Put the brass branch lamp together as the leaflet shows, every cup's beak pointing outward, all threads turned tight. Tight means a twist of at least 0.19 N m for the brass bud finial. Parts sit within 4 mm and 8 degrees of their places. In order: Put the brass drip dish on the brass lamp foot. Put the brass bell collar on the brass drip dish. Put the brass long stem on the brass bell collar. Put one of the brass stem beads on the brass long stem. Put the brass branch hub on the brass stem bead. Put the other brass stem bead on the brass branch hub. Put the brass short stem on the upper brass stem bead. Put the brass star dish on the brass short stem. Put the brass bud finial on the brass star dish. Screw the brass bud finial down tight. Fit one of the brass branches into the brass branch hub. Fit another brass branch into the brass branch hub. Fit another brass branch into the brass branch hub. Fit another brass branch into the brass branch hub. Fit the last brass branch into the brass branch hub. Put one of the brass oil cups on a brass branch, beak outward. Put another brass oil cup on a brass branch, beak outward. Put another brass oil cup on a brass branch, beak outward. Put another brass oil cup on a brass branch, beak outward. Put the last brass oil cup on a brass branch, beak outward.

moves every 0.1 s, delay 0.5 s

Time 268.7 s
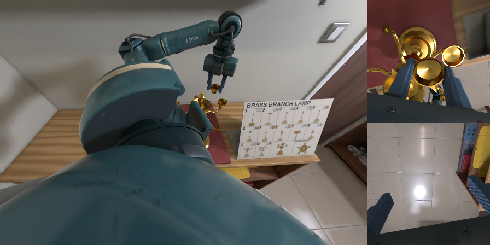C549 R580534219501600500468500595110e576492145 L533574359500600500593500464040e459539360 E572549

L503516458499483500500
L502515465499486500500
L502511474500490500500
L501506485500494500500
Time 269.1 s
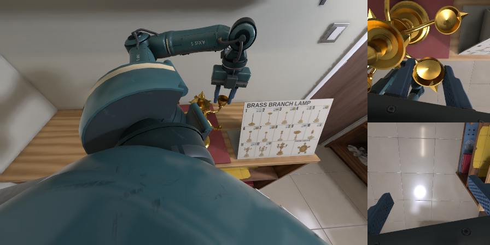C549 R580534219501600500468500595110e576492145 L537576340500600500600500491040e465535362 E572549

hold
hold
hold
hold
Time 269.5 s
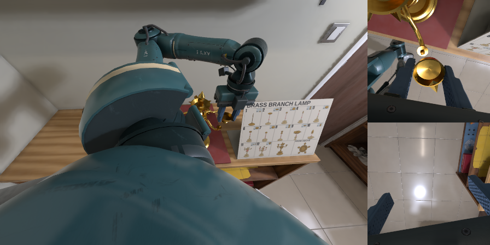C549 R580534219501600500468500595110e576492145 L538583325500600500599500512040e473533364 E572549

hold
hold
hold
hold
